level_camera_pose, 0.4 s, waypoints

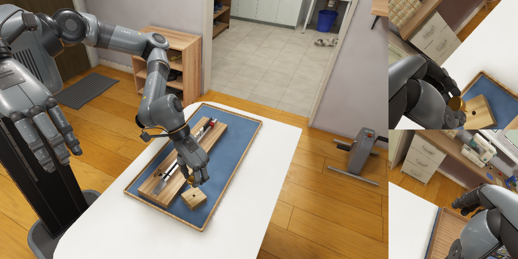R -245 306 336, 0 100 0, 76 0 -65, 96, tips 17 -13 122, 29 106 123, 6 107 125, -18 107 121. L -8 629 507, 0 100 0, -73 0 68, 21, tips 17 -29 124, 25 -67 124, 6 -66 125, -13 -41 57. Base. Camera 1541, 0 65 76, 100 0 0
R439576334500600500576500435096t500500500i500500500m500500500r500500500 L498657377500600500427500568021t500500500i500500500m500500500r500500500 B500500500

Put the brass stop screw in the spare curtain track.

L483654389500600500442500581005t501490497i500505499m500505499r500499499
